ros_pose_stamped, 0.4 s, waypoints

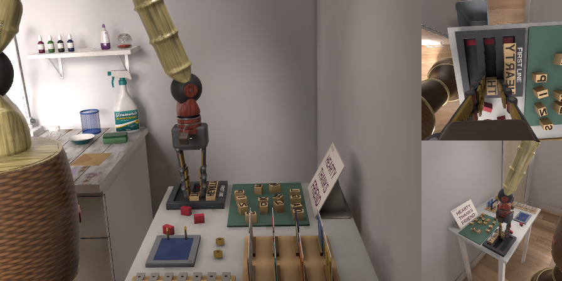R 513 14 43, 1 0 -100, 92 -39 1, 30. Base. Camera 178 -1300 550, 27 92 -27, 95 -30 -6
pose: {position: {x: 0.5131, y: 0.0139, z: 0.0431}, orientation: {x: 0.834, y: 0.551, z: 0.004, w: 0.004}}
gripper: {position: 0.0297}
base: {forward: 0.0000, left: 0.0000, turn_left: 0.000}

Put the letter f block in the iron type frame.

pose: {position: {x: 0.5196, y: 0.0086, z: 0.0672}, orientation: {x: 0.851, y: 0.525, z: 0.003, w: 0.004}}
base: {forward: 0.0001, left: 0.0001, turn_left: 0.000}
